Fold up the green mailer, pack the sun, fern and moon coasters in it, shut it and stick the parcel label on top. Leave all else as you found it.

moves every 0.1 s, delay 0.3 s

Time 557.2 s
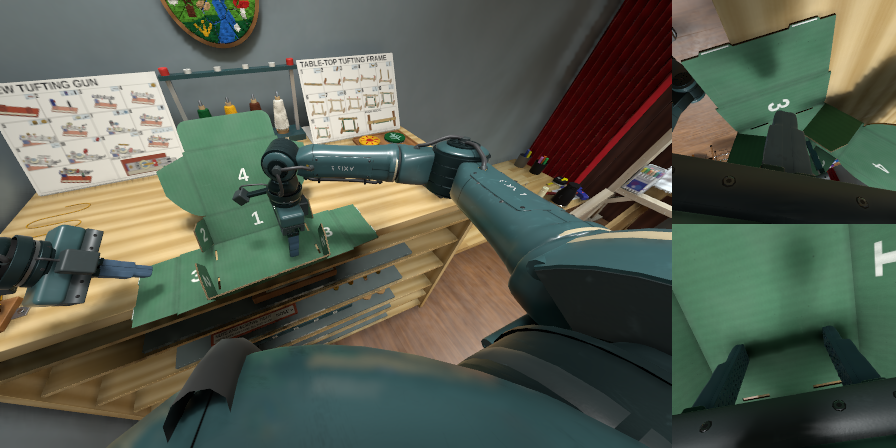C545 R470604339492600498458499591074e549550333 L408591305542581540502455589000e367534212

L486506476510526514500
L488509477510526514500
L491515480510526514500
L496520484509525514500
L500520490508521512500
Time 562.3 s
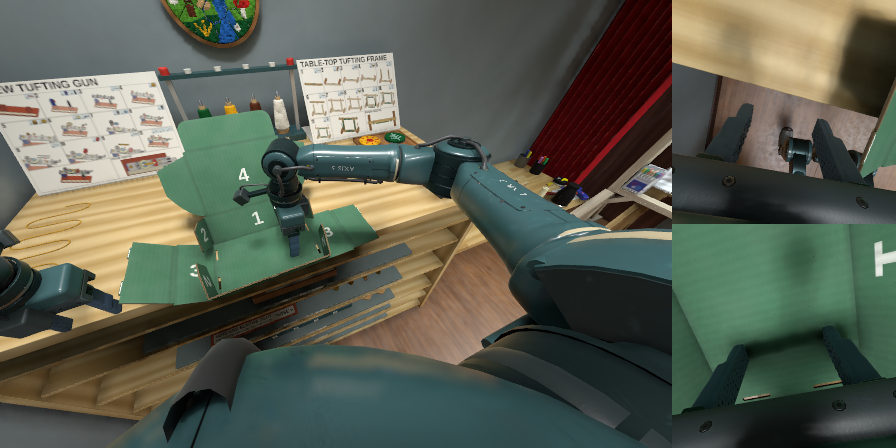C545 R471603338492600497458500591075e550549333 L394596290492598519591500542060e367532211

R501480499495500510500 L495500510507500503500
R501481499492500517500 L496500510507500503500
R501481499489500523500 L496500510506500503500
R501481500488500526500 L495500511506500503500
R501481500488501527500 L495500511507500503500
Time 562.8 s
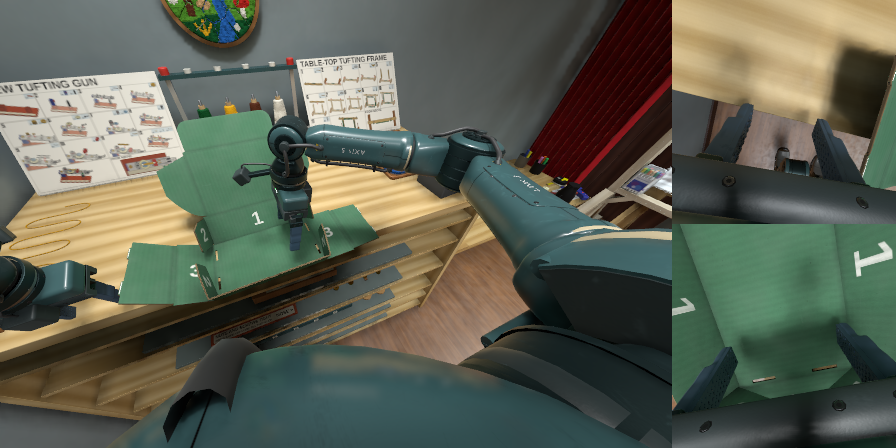C545 R471592337478597490457500591108e557548333 L391596295486594531591500542060e367532211

R501481500488501527500 L495500510507500503500
R503481501488500527500 L495500510506499503500
R505482502488500526500 L495501510506499503500
R507483503488501526500 L495501510506500503500
R511488505488501526500 L495500510506500503500
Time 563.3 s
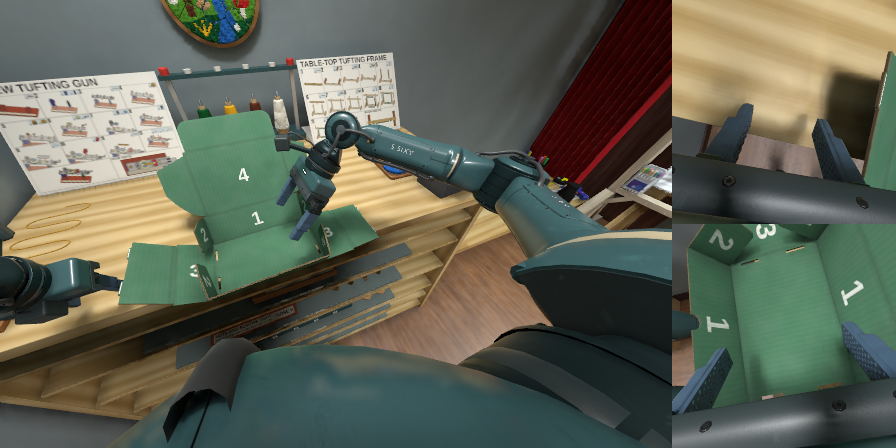C545 R472582337437571471457500591110e576557327 L389596300481589541591500542060e367533211

R515494507488500526500 L495500510506500503500
R514498507490500522500 L496500508506500503500
R511500505492500516500 L497500506504500502500
R506500502496500509500 L498500503
L499500501501500500500
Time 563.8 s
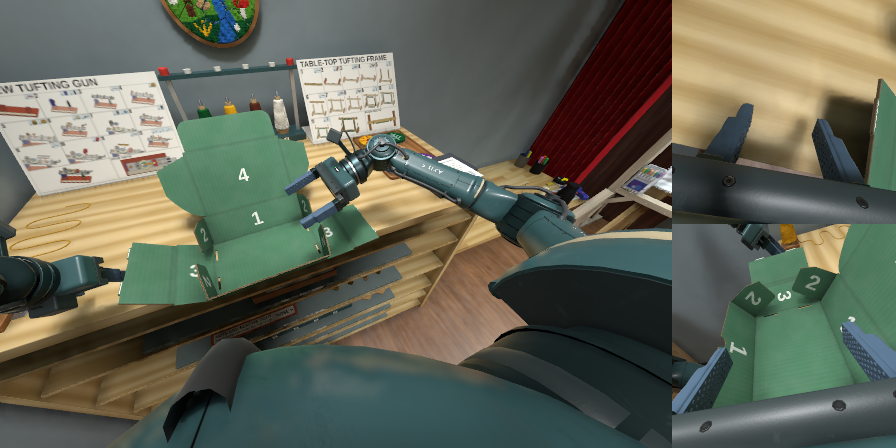C545 R478576339413529460458500591110e585569317 L386596305476583550591500542060e367535212

hold
R499500500500500500500 L500500500
hold
hold
R500500499
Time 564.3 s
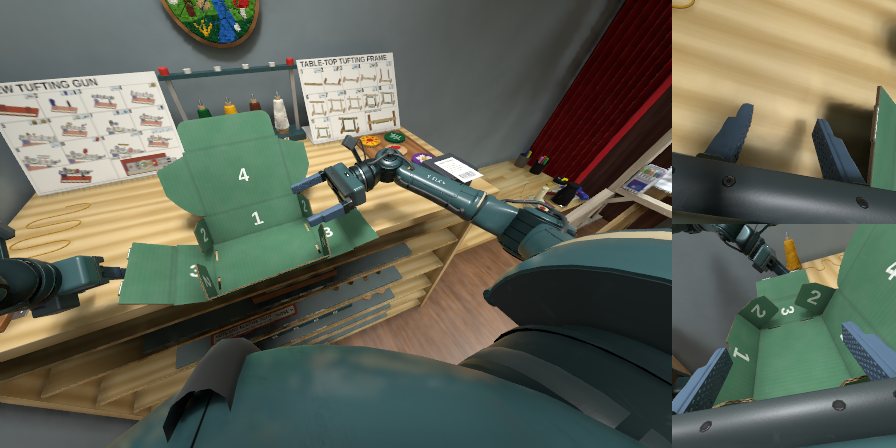C545 R479576340411520459458500591110e586572315 L386596306476582552591500542060e367535212

R500499498 L500500499
hold
R500500499
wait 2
R499510502 L508494504
R498520504 L515489507e501492514
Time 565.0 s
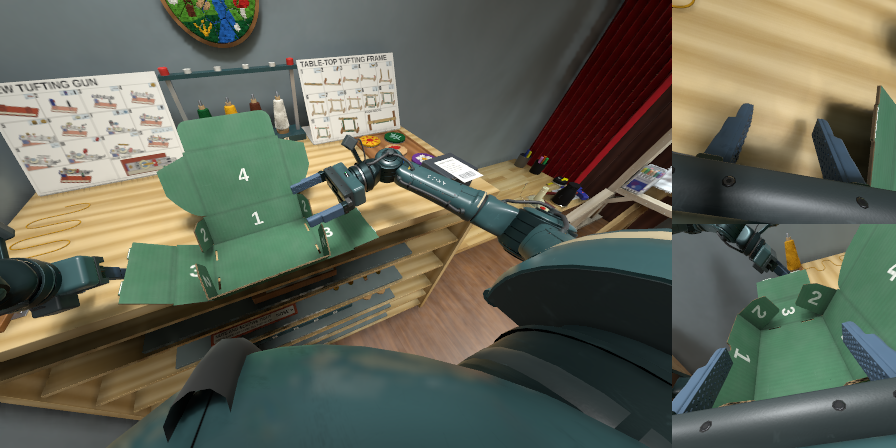C545 R479576340411521459458500591110e586572315 L386596306476582552591500542060e367535212

R498522503 L512492506
R499518501 L504497502
R500512499
R500512499499500499487
R500512500
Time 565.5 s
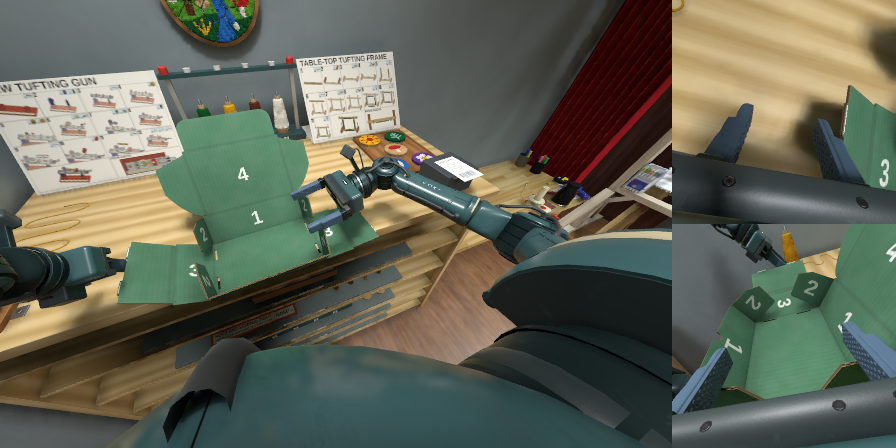C545 R478582341411520459458499591109e584575315 L390593308476582552591500542060e367532215

R500512500498500498479
R500512499
R501512499498500497484 L501498502
R501513499 L509487505
R500513500498500498486 L518476509
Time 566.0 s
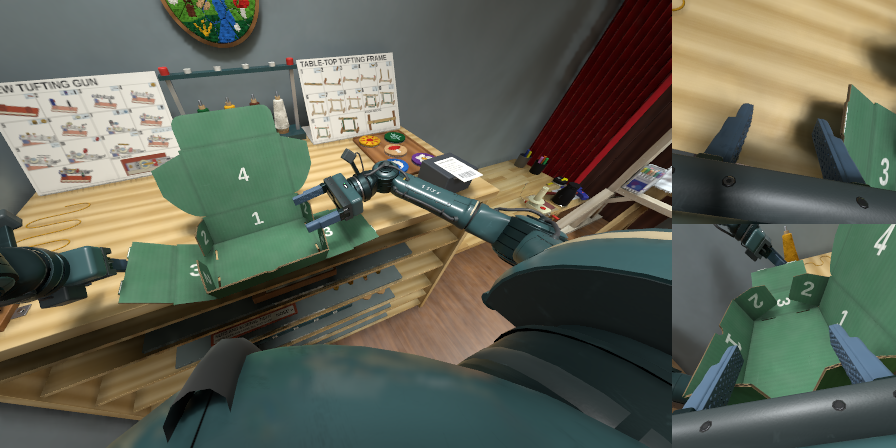C545 R479583341411519459458497591083e585576314 L390593308476582552591500542060e367532216

R500514499 L525472512
R500514499498500499488 L527474514
R501515499 L529477515
R500514500499500498490 L530480515
R500513499 L532485516
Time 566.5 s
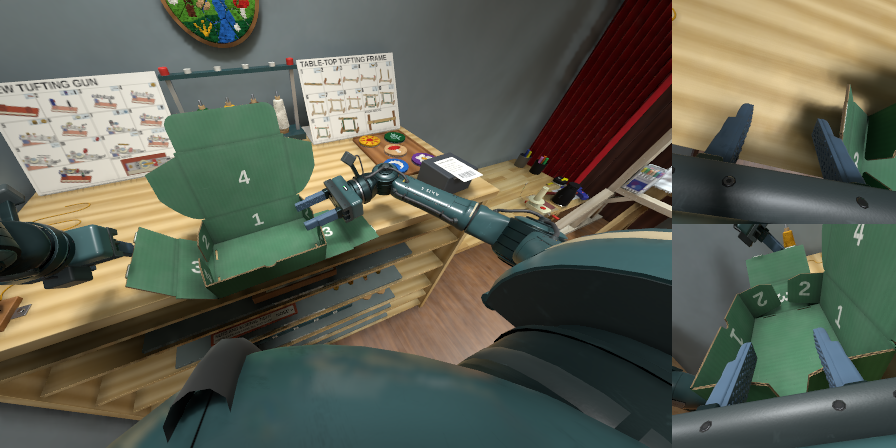C545 R479585340411519459458499591046e584576314 L399582313476582552591500542060e368528224

L532489516
L520495510
R500509498 L507498504
L500500501
hold
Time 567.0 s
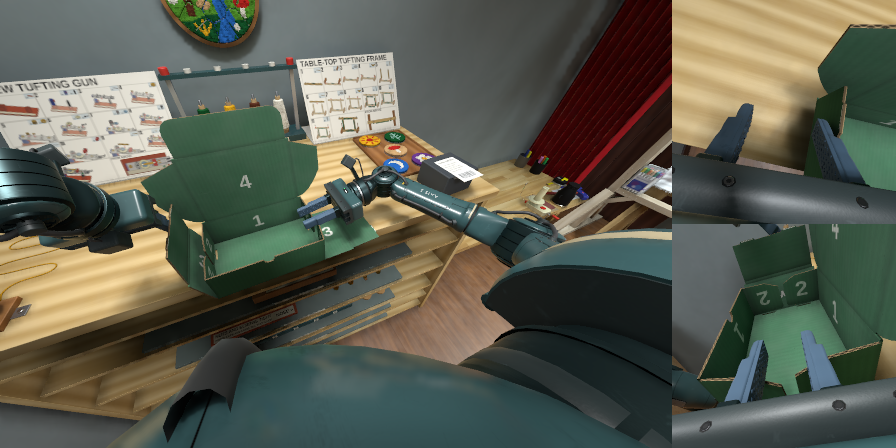C545 R479587340411520459458499591034e584577314 L414574320476582552591500542060e373523239

hold
hold
hold
L499501501
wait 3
L514502507500500500508e508494515
R501509497 L528504512500500500522
L530507515
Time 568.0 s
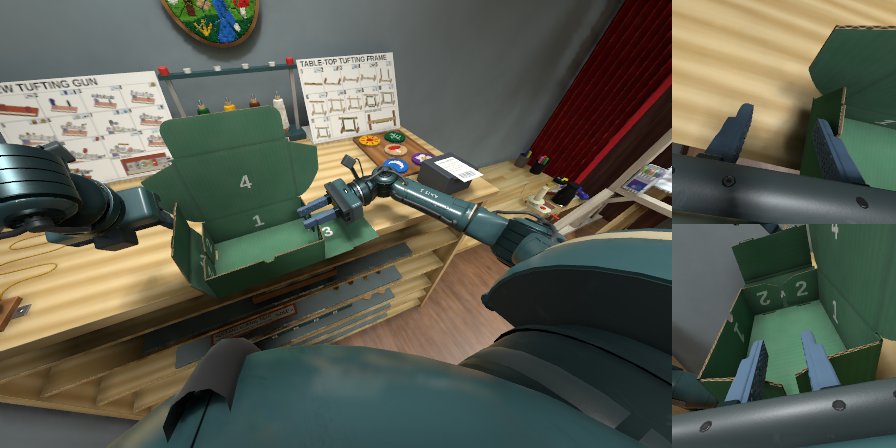C545 R479587340411520459458499591034e584577314 L414574320476582552591500542060e373523239

L522512514499500500510
R500509498 L518517512
L517522510
L513522506
L506519503
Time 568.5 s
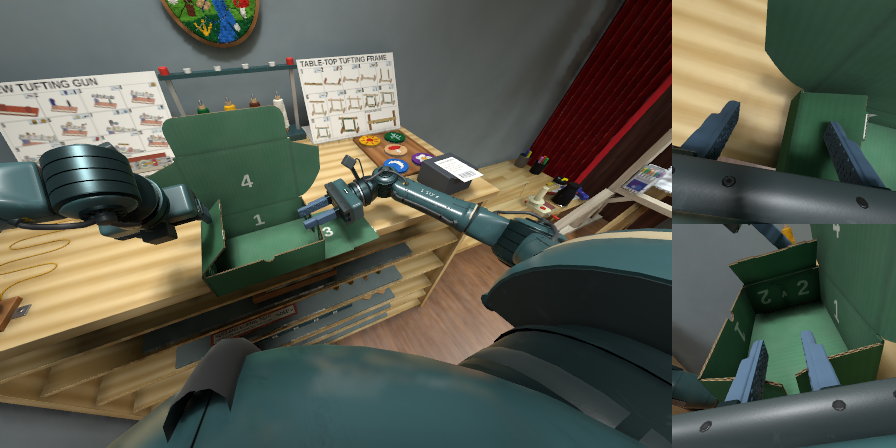C545 R479587340411520459458500591034e585577314 L426579326475582552590500543084e381522253

L502515502
L500514501500500500493
L501515501
L501518501500500500480
L502518502
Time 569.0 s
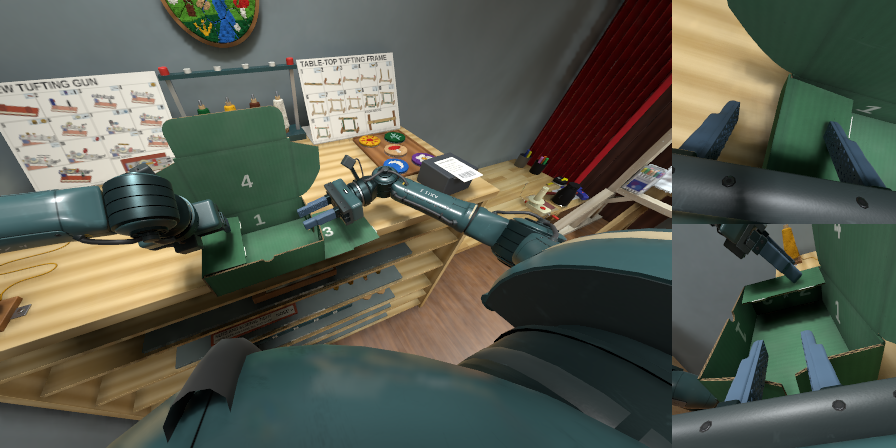C545 R479587340411520459458500591034e584577314 L430588328476582552591499543078e383527257

L503517502499500500474
L503516502
L501515502499500501483
L499514501
L498512500500500500490
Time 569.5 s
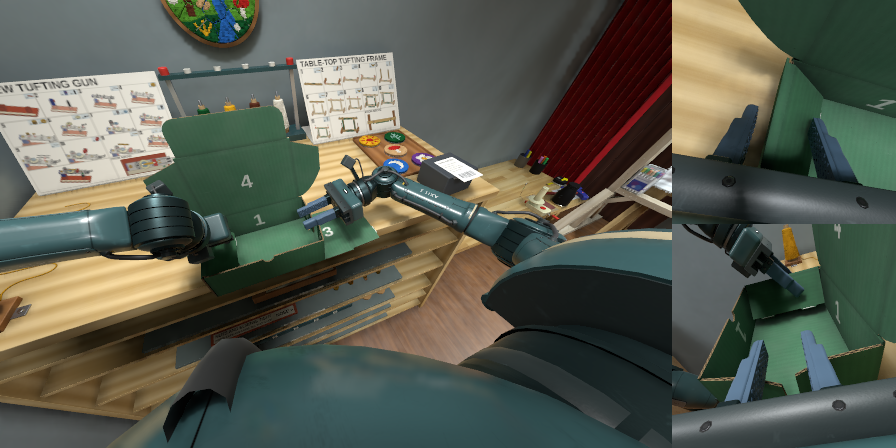C545 R479587340411520459458500591034e584577314 L431596328476582552590499543043e384531260

L496507499500500500500
L494504498499500500490
L492503496499500501490
L490502496498499502490
L492503497497499502490
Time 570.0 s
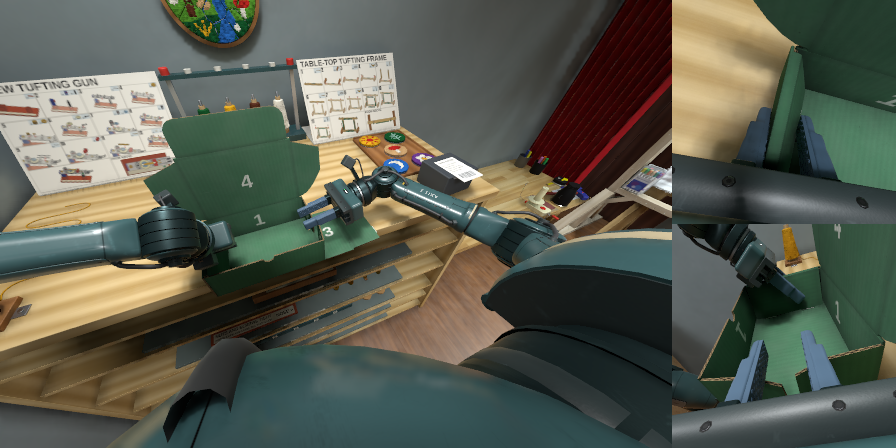C545 R479587340411520459458500591034e584577314 L431599328478581553591498542024e383533259

L493503499497498502491
L495504499498499502492
hold
L497504500
hold
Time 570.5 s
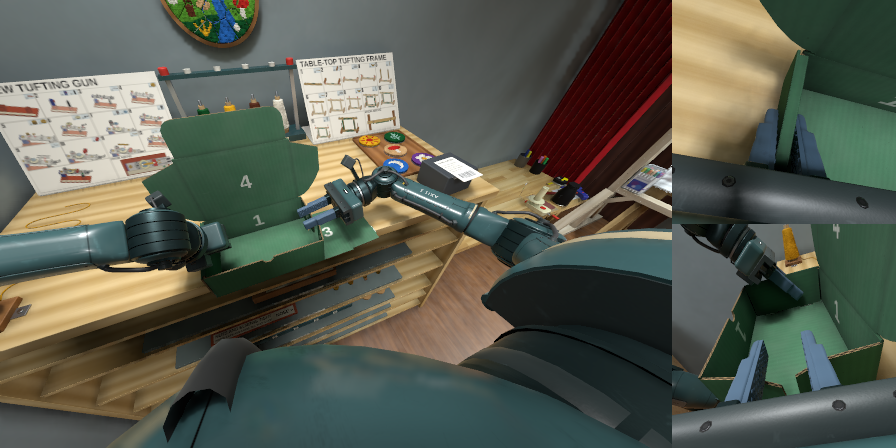C545 R479587340411520459458500591034e584577314 L429599327478581554591498541010e381533257

hold
L497507502
L496510503499500500500
L496514504
L496518504
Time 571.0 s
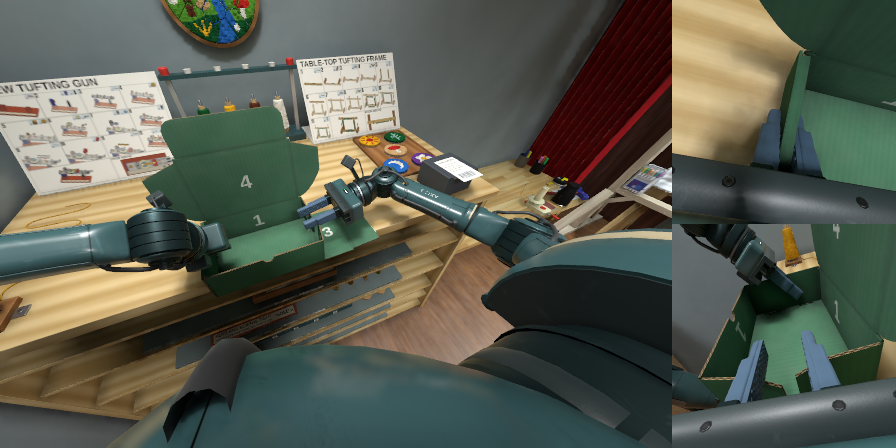C545 R479587340411520459458500591034e584577314 L429599327477581553591499541009e382533258

L496520503
R500508498 L497520502
R500500498 L497520502
R501491499500500499536 L497520502
R507489503
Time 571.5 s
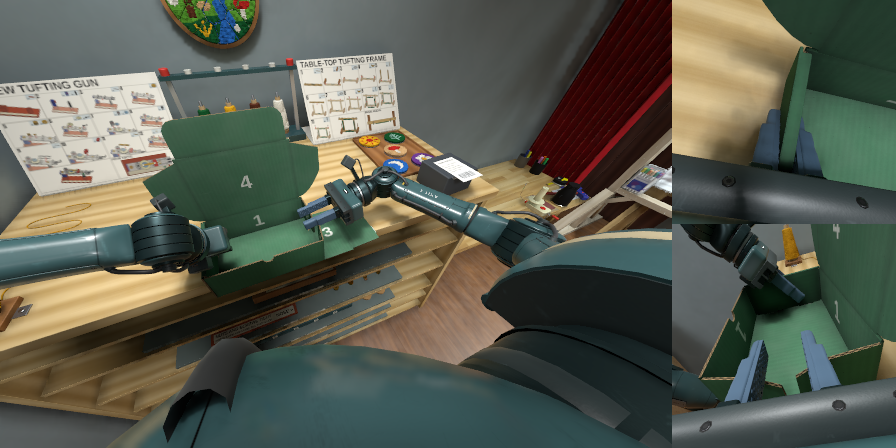C545 R479587341411520459458500591034e584577314 L429601328477581554592500539010e382534258

R514490510 L497519502
R518497511501500496500e510487501
R519501511503500492500e511483502
R520502511504500490500e511483502
R520503511505500489500e510484502
